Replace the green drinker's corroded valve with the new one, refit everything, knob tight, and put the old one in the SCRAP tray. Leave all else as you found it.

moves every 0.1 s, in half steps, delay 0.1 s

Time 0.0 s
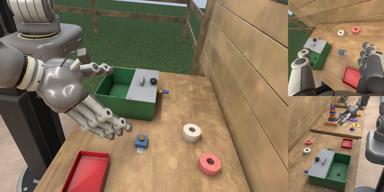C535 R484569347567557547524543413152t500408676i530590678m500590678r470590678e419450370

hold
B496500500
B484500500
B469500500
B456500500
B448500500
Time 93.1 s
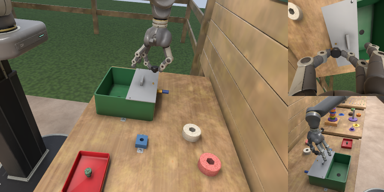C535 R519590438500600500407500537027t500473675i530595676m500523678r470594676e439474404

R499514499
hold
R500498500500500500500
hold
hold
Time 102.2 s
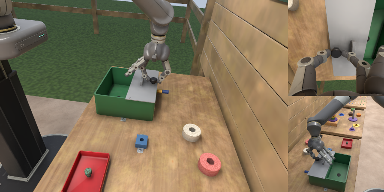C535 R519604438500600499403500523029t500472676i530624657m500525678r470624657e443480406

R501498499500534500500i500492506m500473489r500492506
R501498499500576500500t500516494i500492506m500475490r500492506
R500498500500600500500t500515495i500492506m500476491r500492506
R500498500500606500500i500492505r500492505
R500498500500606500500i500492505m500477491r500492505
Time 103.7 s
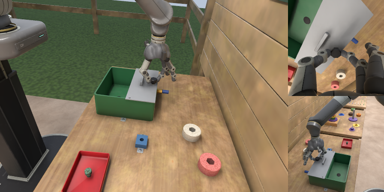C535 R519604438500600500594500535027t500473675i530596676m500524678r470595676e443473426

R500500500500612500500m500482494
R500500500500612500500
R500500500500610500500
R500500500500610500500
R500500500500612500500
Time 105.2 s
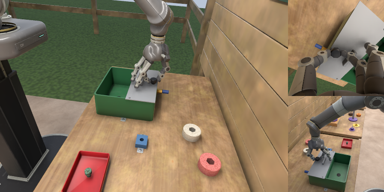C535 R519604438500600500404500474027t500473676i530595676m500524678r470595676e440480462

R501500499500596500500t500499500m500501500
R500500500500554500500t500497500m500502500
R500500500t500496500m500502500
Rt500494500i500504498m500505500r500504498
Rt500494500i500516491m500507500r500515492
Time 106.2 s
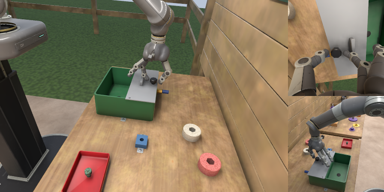C535 R519604438500600500406500535044t500465676i530615664m500533678r470618663e440485469

R499494499500392500500r500503497e500468453
R500496500500390500500i500502498r500502498
R500496500500392500500r500503497
R500498500500392500500
R500500500500390500500
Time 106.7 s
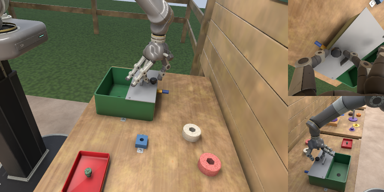C535 R519603438500600500419500441044t500465676i530624657m500533678r470622660e440478458

R500500500500390500500
R500500500500392500500
R500500500500392500500
R499500499500390500500
R499500499500390500500
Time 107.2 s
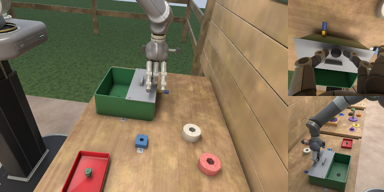C535 R519603438500600500511500401044t500465676i530624657m500533678r470622659e441474446

R500498500501392501500
R500498500501392501500
R500500500500390500500
R500500500500390500500
R499500499500392500500
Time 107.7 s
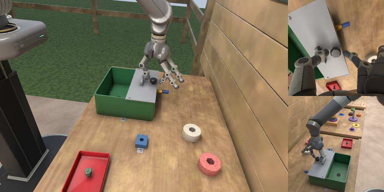C535 R519603438500600500592500462044t500465676i530624657m500533678r470622659e442472435

R499500499500392500500
R500500500500392500500
R500500500500392500500
R500500500500392500500
R500500500500390500500
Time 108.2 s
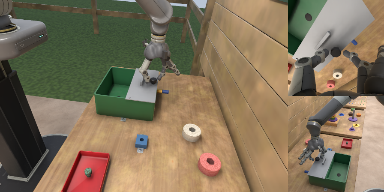C535 R519603438500600500579500562044t500465676i530624657m500533678r470622659e442473424

R500500500499390501500
R500500500499392501500
R500500500500394500500
R499500499500396500500t500501500m500498500r500503498
R499502499500396500500t500504499i500497502m500494498r500501499
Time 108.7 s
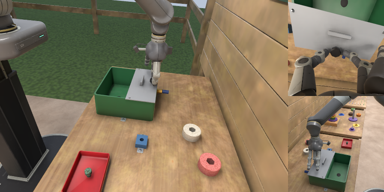C535 R519603438500600500486500599044t500465676i530624657m500533678r470622659e443476415

R500504500500396500500t500504500i500501500m500496500r500502498
R500504500500396500500t500505500m500495500
R500504500500402500500m500497501e504520463
R499504501500436500500t500504500m500496500
Rt500504500m500495500
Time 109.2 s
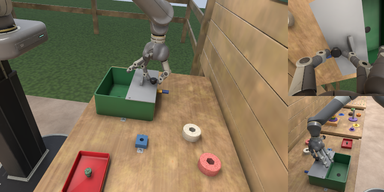C535 R519604438500600499409500542034t500470676i530625656m500527678r470624657e443479407

Rt500504500m500499500
Rt500505498i500497502m500490497r500498502
R500500500500506500500t500513495i500493506m500479492r500493506
R500500500501540501500t500516494i500493506m500473489e501490524
R500498500500582500500t500515495i500492506m500476491r500493506
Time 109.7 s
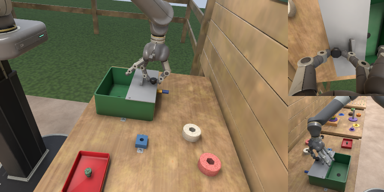C535 R519604438500600500406500534028t500473675i530622659m500525678r470623659e443480406

R500498500500602500500t500515495i500492506m500476491r500492506
R500498500500604500500i500492506r500492506
R500498500500604500500i500492505m500477491r500492506
R500498500500604500500i500492505r500492505
R500498500500606500500i500492505r500495503
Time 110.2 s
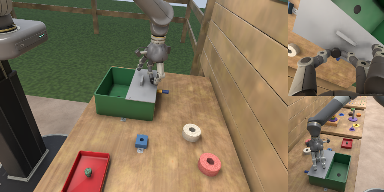C535 R519604438500600500469500595027t500473675i530611668m500524677r470611668e443476415

R500498500500608500500i500492505
R500498500500610500500t500514496i500492504m500477492r500496502
R500498500500608500500i500492504r500495503
R500498500500608500500
R500498500500610500500i500496502m500478491r500496502
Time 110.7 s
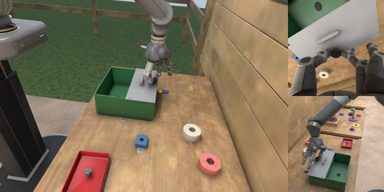C535 R519604438500600500567500575027t500473675i530599674m500524678r470603673e443474424

R500498500500610500500t500513496m500480493r500498501
R500498500500612500500m500481493
R500498500500614500500t500512496r500498500
R500498500500614500500m500482493
R500500500500614500500r500498501
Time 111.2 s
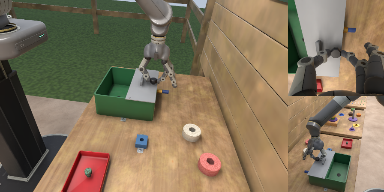C535 R519604438500600500597500476027t500473675i530595676m500524678r470599675e442473434

R500500500500614500500r500497501
R500498500500614500500
R500498500500616500500
R500500500500616500500
R500500500500614500500
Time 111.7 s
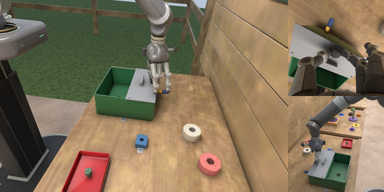C535 R519604438500600501522501403027t500473675i530595676m500524678r470595676e442474446

R501498501500614500500
R501498501500614500500
R500500500499616501500
R500498500499616501500
R500498500500614500500t500509497m500486495
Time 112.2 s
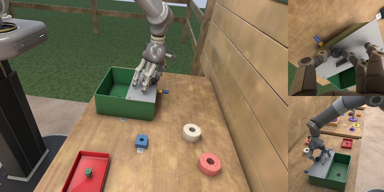C535 R519604438500600500423500437027t500473675i530595676m500524678r470595676e441479459

R500500500499614499500t500503499m500495498
R500498500500606500500t500499500m500501500
R500498500500566500500t500498500m500502500
Rt500497500m500503500
Rt500495500m500503500
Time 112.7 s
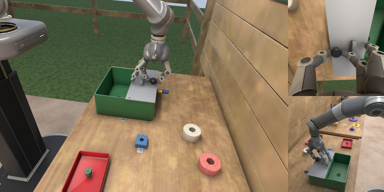C535 R519604438500600500403500526031t500472675i530595676m500527678r470595676e440485470

Rt500493500i500514492m500506500r500514493
Rt500495500i500520489m500505500r500517491
R500500500500500500500i500522486m500503500r500521488
R500500500500492500500i500517488r500516489
R499500499500452500500i500511491r500512490
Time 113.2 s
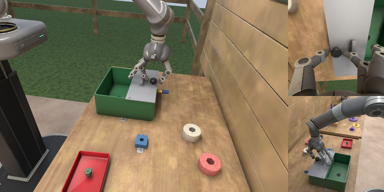C535 R519604438500600500404500527043t500466676i530613667m500532678r470611668e440485470

R499498499500410500500m500501500
R499496499500392500500i500504497
R500496500500388500500r500503497
R501498501500388500500r500503498
R500498500500388500500
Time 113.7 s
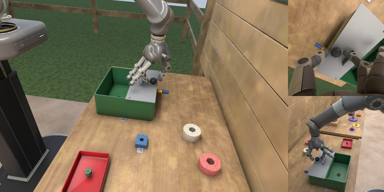C535 R519604438500600500413500450044t500465676i530625657m500533678r470618663e440479461

R500498500500388500500r500505496
R500500500500390500500r500506495
R500500500500390500500
R499500499500388500500
R499498499500388500500
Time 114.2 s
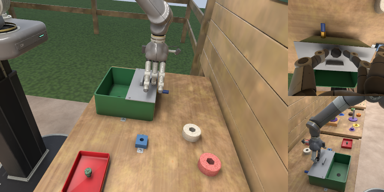C535 R519604438500600500503500400044t500465676i530625657m500533678r470623659e441475449

R500500500501390501500
R500500500501390501500
R500500500500390500500
R500498500500388500500
R500500500500388500500
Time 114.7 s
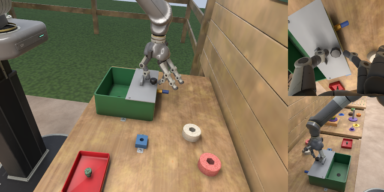C535 R519604438500600500590500456044t500465676i530625657m500533678r470623658e442473437

R499500499500390500500
R499500499500390500500
R500500500500388500500
R500500500500390500500
R500500500500392500500
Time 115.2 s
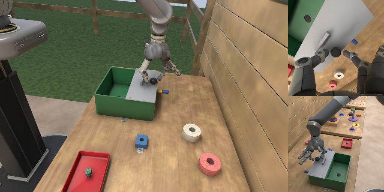C535 R519604438500600500581500558044t500465676i530625657m500533678r470623658e442473426

R499500499500394500500
R499502499500394500500t500503500i500499501m500495499r500500499
R500504500500394500500t500502500i500500499m500498500r500501498
R500504500500394500500t500510500m500490500
R500504500500396500500t500504499i500499500m500494499r500503497
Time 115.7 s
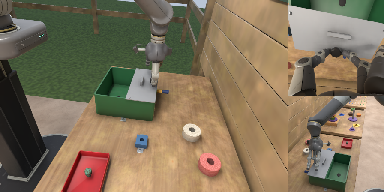C535 R519604438500600500491500600040t500467676i530624658m500530678r470621661e443475417

R500502500500426500500t500503500i500503497m500497500r500505495
R500500500500470500500t500502500i500504496m500496499r500505495
R500500500t500510497i500502498m500484495r500502498
Rt500518494i500498502m500473489r500498501
Rt500520493i500495504m500471488r500495504
